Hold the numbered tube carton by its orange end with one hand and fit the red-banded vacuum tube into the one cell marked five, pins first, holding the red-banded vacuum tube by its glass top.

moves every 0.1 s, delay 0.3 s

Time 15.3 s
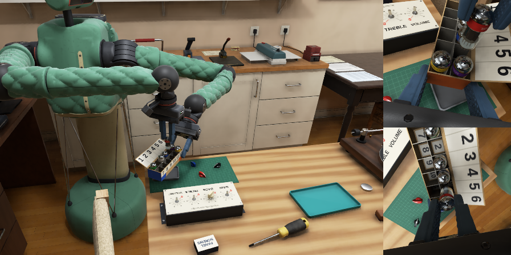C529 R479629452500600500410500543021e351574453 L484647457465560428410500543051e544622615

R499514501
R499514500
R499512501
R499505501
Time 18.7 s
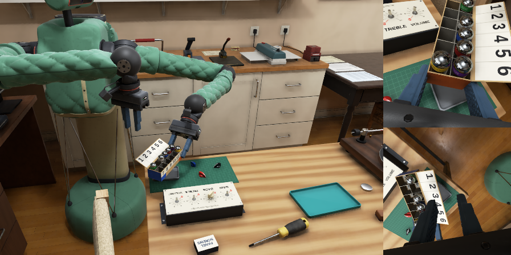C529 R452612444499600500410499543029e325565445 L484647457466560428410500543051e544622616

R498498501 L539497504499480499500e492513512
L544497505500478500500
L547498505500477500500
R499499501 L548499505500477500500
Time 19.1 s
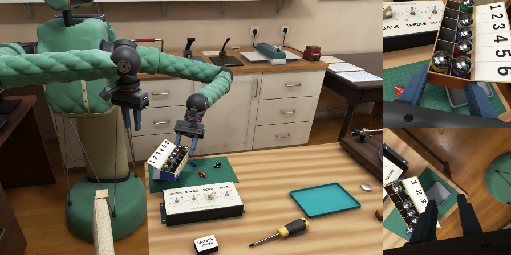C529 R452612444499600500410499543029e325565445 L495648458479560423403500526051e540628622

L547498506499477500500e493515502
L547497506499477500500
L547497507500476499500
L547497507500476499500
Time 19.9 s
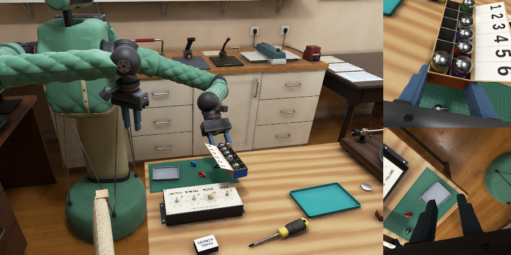C529 R452611444499600500410499543029e325565445 L534647462530560426408500462051e534641624

L538500508500477500500e506499482
L538500508500477500500e507497481
L543503509500477499500e508495481
L549505510500477499500e508495481
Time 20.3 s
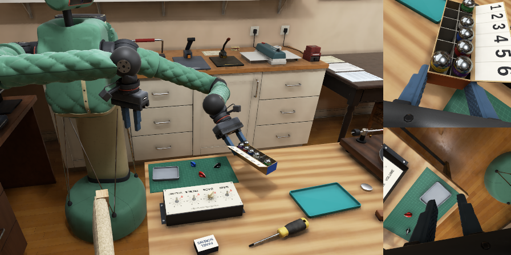C529 R452612444499600500410499543029e325565445 L552649465553560441426500433051e535643619

L550508510500478500500e508494481
L549510511500477500500e509492478
L545512511500477499500e509491477
L542512510500477499500e510489474
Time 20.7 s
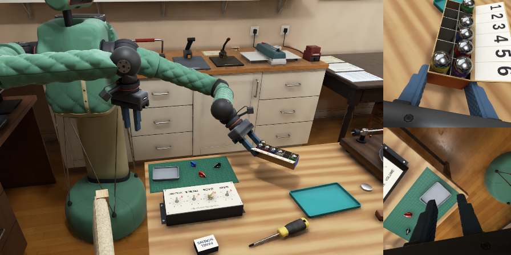C529 R452612444499600500410499543029e325565445 L571651468569561461451500413051e538642613

L537513509500478499500e510488474
L531512508500481499500
L522513507500486500500
L513513505500492500500
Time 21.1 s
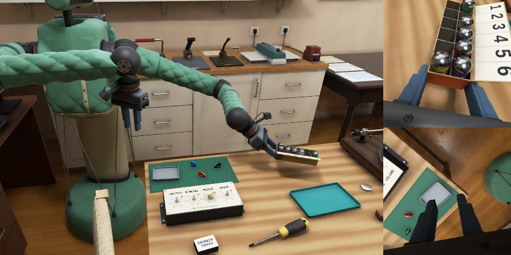C529 R452612444499600500410499543029e325565445 L590657472578561485481500402051e541638605

L505512503
L501511501
L499509501e501499494
L498506501
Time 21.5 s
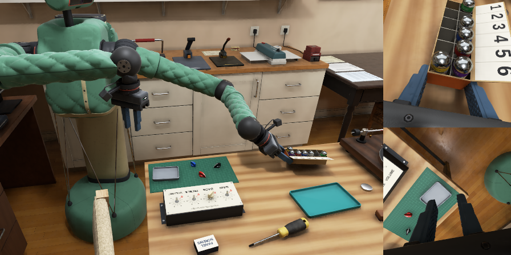C529 R452612444499600500410499543029e325565445 L599664474579561499499500400051e542638601

L499502501
hold
L499498501
hold
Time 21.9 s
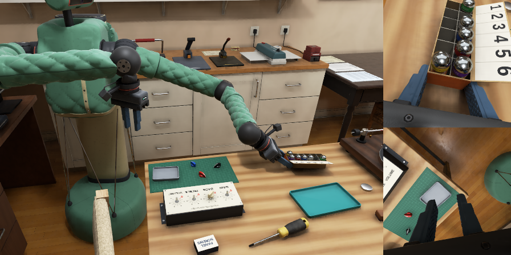C529 R452611444499600500410499543029e325565445 L599668474580560499499500400051e541639601

L499499501500500500523
hold
L499498501
hold
L498497501
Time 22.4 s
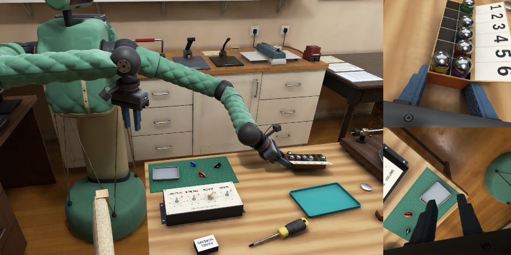C529 R452611444499600500410499543029e325565445 L599668474580560499499500400063e541639600

L494494501
L489490501
L482485502
L477480501
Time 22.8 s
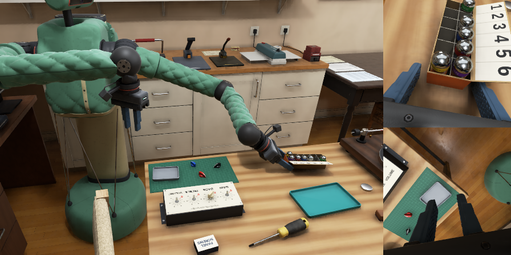C529 R452612444499600500410499543029e325565445 L598668474580560499499500400074e541639601

L475475501e503495494
L475471501e505491493
L477468501e505490493
L480467501e505490492
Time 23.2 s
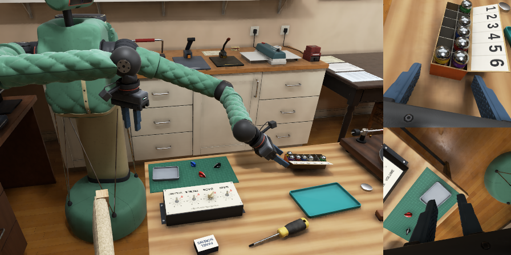C529 R452611444499600500410499543029e325565445 L591662474580560499499500400074e541638601

L485474502e504492492
L490483502e503494493
L495490501
hold
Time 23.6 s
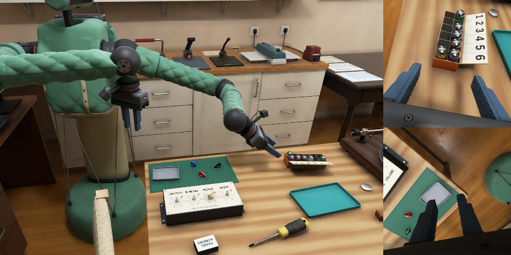C529 R452611444499600500410499543029e325565445 L582650474580560499499500400074e543636600

hold
hold
hold
hold
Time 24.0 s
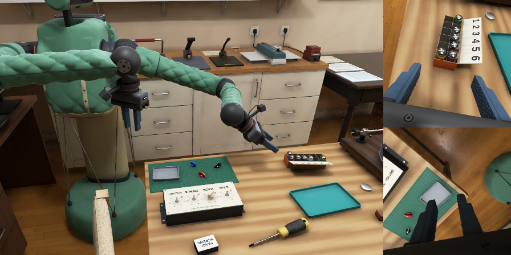C529 R452612444499600500410499543029e325565445 L581647474580560499499500400074e543635599

hold
hold
hold
hold
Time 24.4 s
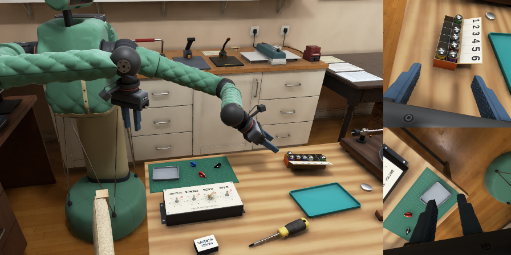C529 R452611444499600500410499543029e325565445 L581647474580560499499500400074e543635599

hold
hold
hold
hold
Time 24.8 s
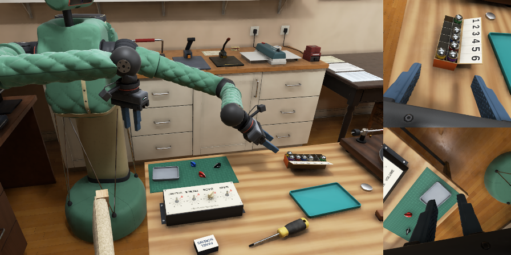C529 R452611444499600500410499543029e325565445 L581647474580560499499500400074e543635599

done
